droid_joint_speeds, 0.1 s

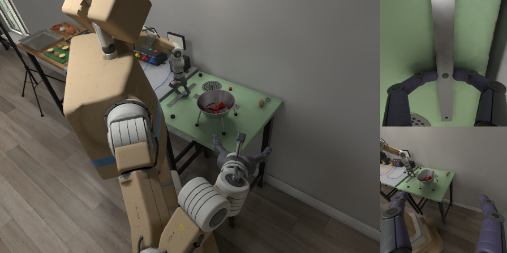R joints -4 57 54 133 -84 34 172, 302 -301 465, 44 80 -41, 84 -53 -12, 126, tips 0 -74 146, 0 74 147. L joints 40 59 -81 54 -47 0 29, 282 561 -2, 1 0 -100, -59 81 0, 23, tips 0 23 130, 0 -17 130. Torso joints 697. Base. Camera 97 -765 1046, 11 70 -70, 96 -25 -10

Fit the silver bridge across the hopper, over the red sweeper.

[0.00, 0.00, 0.00, 0.00, 0.00, 0.00, 0.00, 0.00, 0.000, 0.000, 0.000, 0.000, 0.000, 0.000, 0.00, 0.00, 0.00, 0.00, 0.00, 0.00, 0.00, 0.95, 0.000, -0.044, -0.027, 0.000, 0.057, -0.044, 0.000, 0.000, 0.000, 0.00]
